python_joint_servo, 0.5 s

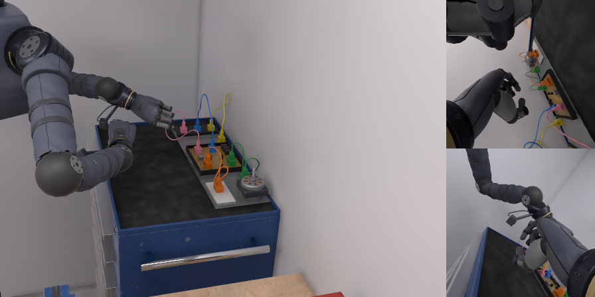R joints -47 54 -1 130 -24 22 54, 310 -162 123, 46 58 -67, 41 53 74, 8, tips 18 30 106, 18 64 108, 6 44 74, -10 40 66, -21 39 59. L joints 47 4 -81 100 2 -47 -20, 471 -221 153, 85 -20 -49, 21 98 -4, 8, tips 18 -30 106, 18 -64 108, 7 -44 74, -10 -40 66, -22 -39 60. Torso joints 895. Base. Camera -522 -1375 841, 65 61 -45, 70 -71 6
right.servo_j([-0.818, 0.936, -0.012, 2.272, -0.410, 0.384, 0.942])
right.gripper.move(0.008)
right.move_thumb(0.018, 0.030, 0.106)
right.move_index(0.018, 0.064, 0.108)
right.move_middle(0.006, 0.044, 0.074)
right.move_ring(-0.010, 0.040, 0.066)
right.move_little(-0.021, 0.039, 0.059)
left.servo_j([0.822, 0.062, -1.414, 1.747, 0.029, -0.829, -0.343])
left.gripper.move(0.008)
left.move_thumb(0.018, -0.030, 0.106)
left.move_index(0.018, -0.064, 0.108)
left.move_middle(0.007, -0.044, 0.074)
left.move_ring(-0.010, -0.040, 0.066)
left.move_little(-0.022, -0.039, 0.060)
torso.move(0.895)
base.move(0.000, 0.000, 0.000)

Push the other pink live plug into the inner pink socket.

finish()
